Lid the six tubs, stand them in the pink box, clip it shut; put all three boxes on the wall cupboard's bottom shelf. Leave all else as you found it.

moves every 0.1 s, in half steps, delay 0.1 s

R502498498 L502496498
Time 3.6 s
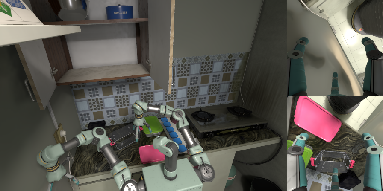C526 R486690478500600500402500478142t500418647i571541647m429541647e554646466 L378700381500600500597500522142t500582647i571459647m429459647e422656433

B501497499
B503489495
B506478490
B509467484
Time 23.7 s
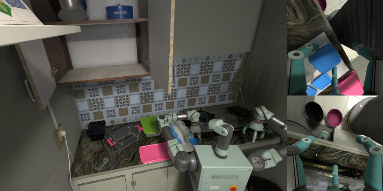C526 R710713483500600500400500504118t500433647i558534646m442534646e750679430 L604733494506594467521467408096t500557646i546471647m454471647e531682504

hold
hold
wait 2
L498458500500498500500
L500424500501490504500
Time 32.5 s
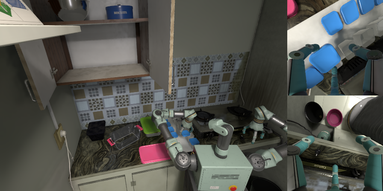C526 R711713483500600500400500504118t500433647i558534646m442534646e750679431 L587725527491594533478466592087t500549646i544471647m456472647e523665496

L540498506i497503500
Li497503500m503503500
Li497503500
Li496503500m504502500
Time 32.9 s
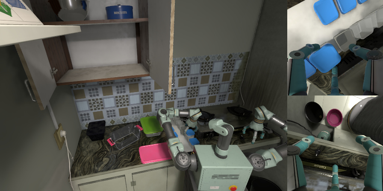C526 R710713483500600500400500504118t500433647i558534646m442534646e750679431 L596725528492594533478466591085t500549646i544473647m456473647e532665499

Lm504502499
Li496503499
hold
Lm504501500
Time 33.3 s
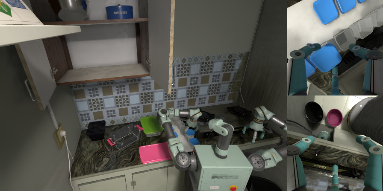C526 R710713483500600500400500504118t500433647i558534646m442534646e750679431 L597725529492594533478466591083t500549646i544475647m457475646e532665499

Li496501500
L496498497502500498500
L495502493511502494500i495500500
L492504486518502489500m505501500
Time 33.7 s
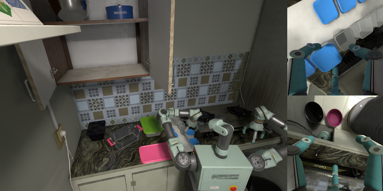C526 R710713483500600500400500504118t500433647i558534646m442534646e750679430 L597725529492594533478466591083t500549646i543476646m457475646e532665499

L491508482525504485500
L489510482525502485500
L492516486519502487500
L496518491
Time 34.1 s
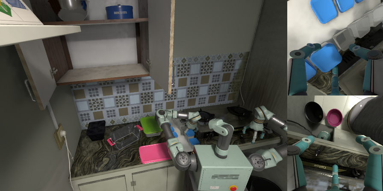C526 R710713483500600500400500504118t500433647i558534646m442534646e750679430 L596727527498590543477458588083t500549646i543476646m457475646e527667498

L499516496i494500500m506501500
L500508500
L501502504
L503498507
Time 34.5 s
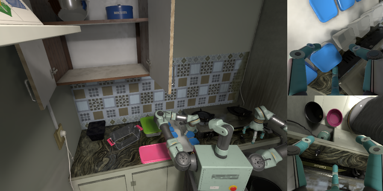C526 R711713483500600500400500504118t500433647i558534646m442534646e750679430 L596729526501588547475455586083t500549646i543475646m457476647e525669499

L504498509
L504500509500500502500
L504504509491500506500m506501500
L504508509484500511500i493501500
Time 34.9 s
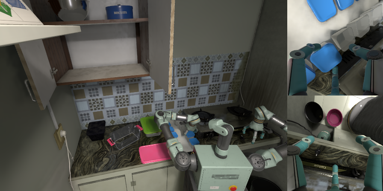C526 R710713483500600500400500504118t500433647i558534646m442534646e750679430 L597729528501588547475455586083t500549646i543475647m457476647e526669499

L504514509477500516500m507501500
L505516507477500516500t500506500i499498500m501498500
L503512505482500511500t500509500i502496500m498496500
Li503496500m497495500
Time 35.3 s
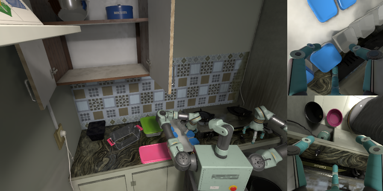C526 R710713483500600500400500504118t500433647i558534646m442534646e750679430 L597732529495592538478462590084t500550646i543475647m457475647e531669500

Li504496500m496496500
Li504498500m496498500
Li504500500m496500500
hold
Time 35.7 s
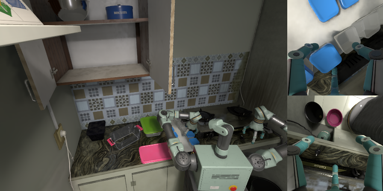C526 R710713483500600500400500504118t500433647i558534646m442534646e750679431 L598733530493594534479466592097t500557646i547470647m453470647e532669501

hold
hold
L496460497
L495428495500506502500
L486420489497536514500
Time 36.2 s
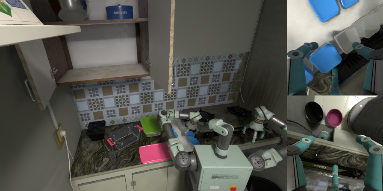C526 R710713483500600500400500504118t500433647i558534646m442534646e750679430 L598732530493594534479466592099t500558646i549471647m450471647e532669501

L477438481495572526500
L468468475493604537500
L462486474492622543500
L459498472491630547500
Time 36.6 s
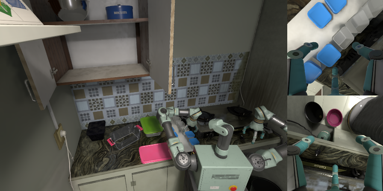C526 R711713482500600500400500504118t500433647i558534646m442534646e750679430 L595722528493594534508467594099t500558646i550471647m450471647e530661497

L459502470489632547500
L457502469488634549500
L459506470489628547500
L466530475491606537500
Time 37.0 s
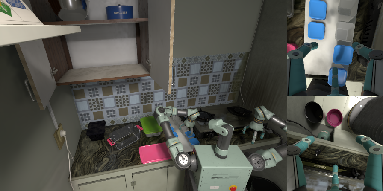C526 R710713483500600500400500504118t500433647i558534646m442534646e750679431 L589722523493594534578485560099t500558646i550471647m450471647e524655491

L475556481495578527500
L486568487497546516500
L491564492
L497552495
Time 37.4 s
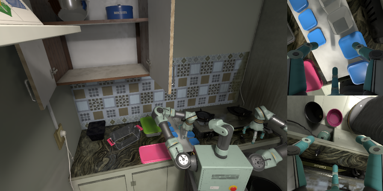C526 R710713483500600500400500504118t500433647i558534646m442534646e750679430 L585729520493594533597499525099t500558646i550471647m450471647e522656491

L496542497
L497536495498500502500
hold
L496518497t500501502
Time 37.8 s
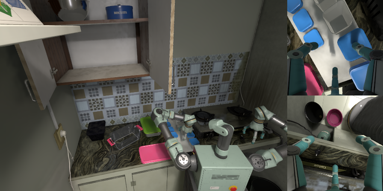C526 R710713482500600500400500504118t500433647i558534646m442534646e750679431 L585733520496593536598496522099t500557645i550471647m450471647e520660493

L496504497
L496488497
L496474497
L498474498
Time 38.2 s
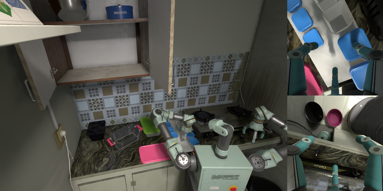C526 R710713483500600500400500504118t500433647i558534646m442534646e750679431 L585733520497594535598495522099t500558647i550471647m450471647e520660492

hold
hold
hold
Lt500499499
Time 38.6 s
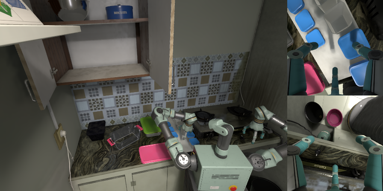C526 R711713483500600500400500504118t500433647i558534646m442534646e750679430 L585730520493594533598499521099t500558647i550471647m450471647e522657492

hold
L496494499500496500500
L489470506501484494500
L478450516502464488500
L462450535505432474500
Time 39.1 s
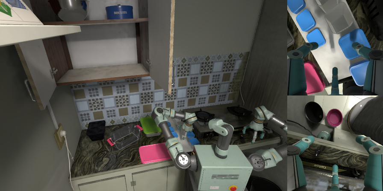C526 R710713483500600500400500504118t500433647i558534646m442534646e750679430 L585729520492594533597500523099t500557646i550471647m450471647e522657491

L447466553509404465500
L434486565510382457500
L429498572511372455500
L429502574509368453500
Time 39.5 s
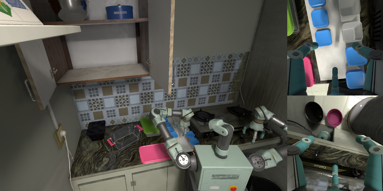C526 R710713483500600500400500504118t500433647i558534646m442534646e750679431 L579723527493594533578485560099t500557646i550471647m450471647e515658489

L429502572509370455500
L437506563510382459500e469538500
L445512552508400467500
L458514539507426475500
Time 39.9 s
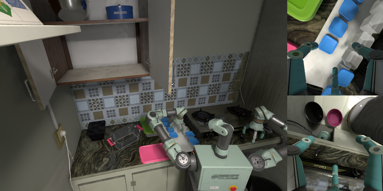C526 R710713483500600500400500504118t500433647i558534646m442534646e750679430 L567724539493594533511468594099t500557646i550471647m450471647e508666489

L470512527505448483500
L483506515502470488500
L490502508
hold
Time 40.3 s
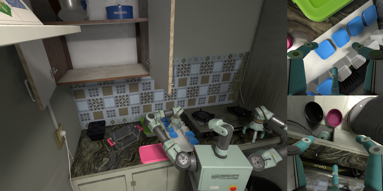C526 R710713483500600500400500504118t500433647i558534646m442534646e750679430 L563726544492594533482466592099t500557646i550471647m450471647e506668489

hold
L498498498
L498498498502500500500
hold
hold
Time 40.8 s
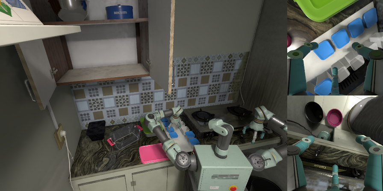C526 R710713483500600500400500504118t500433647i558534646m442534646e750679430 L562726544493594533479466592099t500557646i550471647m450471647e506669489

hold
L499530496
L499564496
L499596496
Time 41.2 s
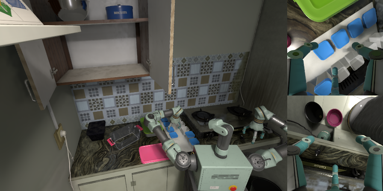C526 R710713483500600500400500504118t500433647i558534646m442534646e750679430 L562726544492594534479465592099t500557646i550471647m450471647e506669489

L497604495t500496500i497502500m503502500
L497588495i496502500
L497562495t500496500i496502500m504502500
L499534496i496502500m504502500
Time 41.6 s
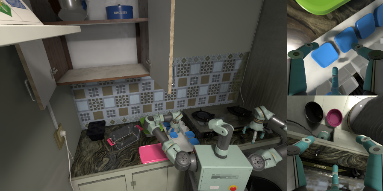C526 R710713483500600500400500504118t500433647i558534646m442534646e750679430 L562741544492594533480466592094t500554646i548472647m452472647e505677491

L498516498t500498500i496502500m504502500
Lt500497500i497502500m503502500
L498500500t500496500i495503500m506503500
L498486500t500481497i476514495m524514495
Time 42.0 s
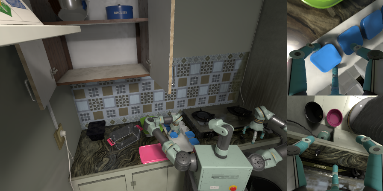C526 R710713482500600500400500504118t500433647i558534646m442534646e750679430 L563745543493594534480466592087t500551646i544475647m455474647e505680492

L498466500t500468492i460523485m541523485
L498426500t500504501i500497500m500498500
L504392499t500516503i502492501m499491501
L524386501500498500500i502489501m499487501
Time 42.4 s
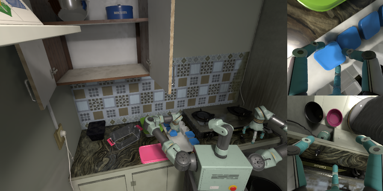C526 R710713483500600499400500504118t500433647i558534646m442534646e750679430 L562742544492594533479466592063t500529643i542487646m458486646e505678491

L549400508i500493500m500493500
L586434517i498494500m501496500
L615466525
L625486527500498500500i498498500m502499500
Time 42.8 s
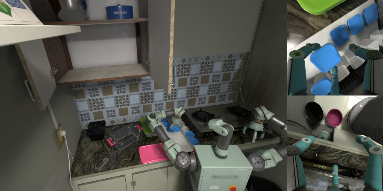C526 R710713482500600500400500504118t500433647i558534646m442534646e750679430 L568727545492594533479466591086t500549647i544473647m456473647e511669492

L620496523i498500500m502500500
L594498518i498501500m502501500
L569500511i497502500m503502500
L540500506i497503500m503503500
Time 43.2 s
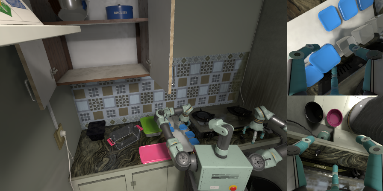C526 R711713483500600500400500504118t500433647i558534646m442534646e750679430 L586725549492594533478466591086t500549647i544471647m456472647e528667499

hold
Li497503499m503503499
Li496503499m504503499
hold
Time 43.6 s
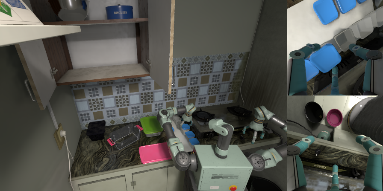C526 R710713483500600500400500504118t500433647i558534646m442534646e750679430 L592726550492594533478466591084t500549647i544474647m456474647e533668500

hold
Lm504501500
L497498495505500497500i496501500
L493500493513500494500
L490504488520502490500m505500500
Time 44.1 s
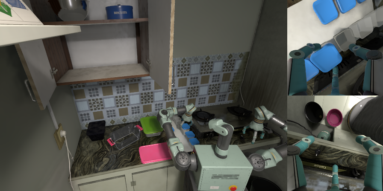C526 R710713483500600500400500504118t500433647i558534646m442534646e750679430 L592726550492594534478466591083t500549647i543476646m456476646e533668500

L489506484527502487500i495501500
L489510484523502486500
L492516486516502491500
L495516493
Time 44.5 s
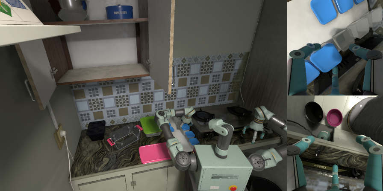C526 R710713483500600500400500504118t500433647i558534646m442534646e750679430 L591726549497590544476456587083t500549647i543476646m457476646e526670499

L499512496m506500500
L500506500
L502500502
L503498507i494501500m506501500
